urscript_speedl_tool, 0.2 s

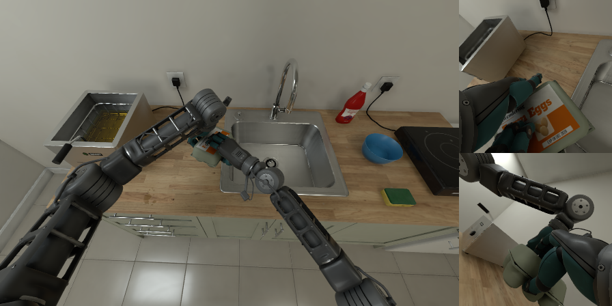R -51 518 374, -55 62 56, -52 -78 35, 59, tips 15 9 125, 21 84 126, 4 82 125, -12 78 122. L -73 549 416, 31 94 -16, 81 -35 -47, 0, tips 64 -96 79, 23 -81 105, 5 -84 111, -14 -78 106. Base. Head 15 55. Camera 766, 0 82 57, 100 0 0

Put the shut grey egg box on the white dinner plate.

speedl(in_tool([-0.001, 0.000, -0.002, 0.02, -0.01, -0.02]), a=5) # right
rq_move(107) # right
set_thumb([-0.001, -0.005, 0.000]) # right
set_index([0.000, 0.006, 0.000]) # right
set_middle([0.000, 0.005, 0.000]) # right
set_ring([0.000, 0.000, 0.000]) # right
speedl(in_tool([0.000, 0.000, 0.000, 0.00, 0.00, 0.00]), a=5) # left
rq_move(255) # left
set_thumb([0.000, 0.000, 0.000]) # left
set_index([-0.004, 0.000, -0.006]) # left
set_middle([0.000, 0.000, 0.000]) # left
set_ring([0.000, 0.000, 0.000]) # left
set_base([0.050, -0.210, -0.01])
set_head([0.00, 0.00])
